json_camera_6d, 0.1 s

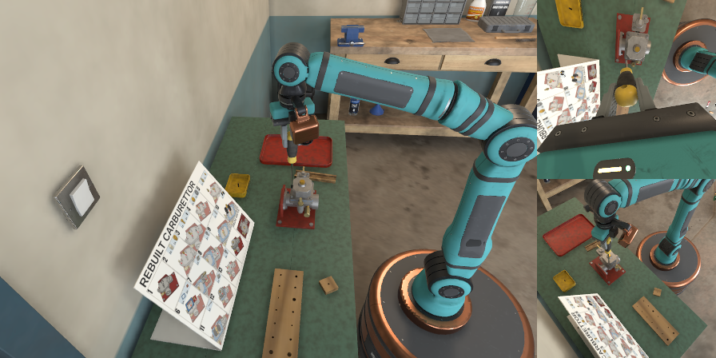R 67 -107 942, 5 75 67, 98 -17 12, 31. Camera 871, -4 -75 -66
{"arm": {"position": [0.067, -0.107, 0.942], "rotation": [-0.198, -0.646, 0.738, 0.979, -0.168, 0.116], "gripper": 0.031}}

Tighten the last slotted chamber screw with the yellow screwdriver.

{"arm": {"position": [0.068, -0.090, 0.956], "rotation": [-0.661, -0.477, 0.579, 0.748, -0.469, 0.469], "gripper": 0.022}}
